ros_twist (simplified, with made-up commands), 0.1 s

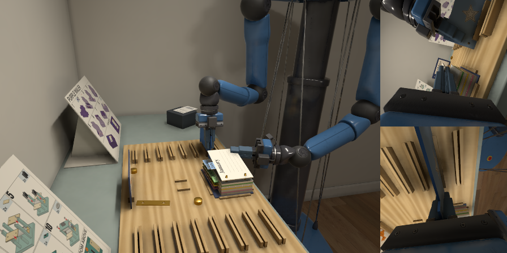R 341 -267 68, 13 11 -98, -66 75 0, 7. L 382 -156 86, 41 -91 4, -10 -9 -99, 2. Base. Camera 1171 103 489, -82 -45 -36, -49 87 1

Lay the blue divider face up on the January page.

right_twist: {linear: {x: 0.000, y: 0.000, z: 0.000}, angular: {x: 0.00, y: 0.00, z: 0.00}}
right_gripper: {position: 0.000}
left_twist: {linear: {x: 0.001, y: 0.001, z: -0.016}, angular: {x: 0.00, y: 0.00, z: 0.00}}
left_gripper: {position: 0.000}
cmd_vel: {linear: {x: 0.000, y: 0.000}, angular: {z: 0.00}}
